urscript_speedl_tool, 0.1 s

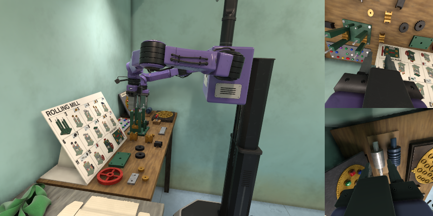R -147 368 1523, 0 100 -1, 99 0 -14, 47. L -153 257 989, -6 100 2, -16 1 -99, 38. Base. Camera 452, 1 25 97, 100 -4 0

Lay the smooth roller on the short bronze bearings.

speedl(in_tool([0.000, 0.000, 0.000, 0.00, 0.00, 0.00]), a=5) # right
rq_move(128) # right
speedl(in_tool([0.010, 0.178, 0.098, 0.01, 0.15, 0.00]), a=5) # left
rq_move(144) # left
set_base([0.000, 0.000, 0.00])
